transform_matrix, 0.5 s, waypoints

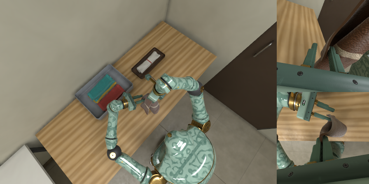R 517 -86 410, 18 20 -96, 17 -97 -17, 3. L 583 -84 246, -37 -87 -32, -93 33 19, 27. Base. Camera 393 121 1180, 24 -22 -94, -72 -69 -2
right matrix: 0.968 0.171 0.182 0.517 0.134 -0.971 0.198 -0.086 0.211 -0.167 -0.963 0.410; gripper: 0.003
left matrix: 0.061 -0.926 -0.373 0.583 -0.367 0.327 -0.871 -0.084 0.928 0.190 -0.320 0.246; gripper: 0.027
base: 0.000 0.000 0.000

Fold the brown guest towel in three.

right matrix: 0.968 0.174 0.183 0.516 0.136 -0.970 0.199 -0.086 0.212 -0.168 -0.963 0.411; gripper: 0.000
left matrix: 0.060 -0.926 -0.372 0.573 -0.367 0.326 -0.871 -0.104 0.928 0.189 -0.320 0.241
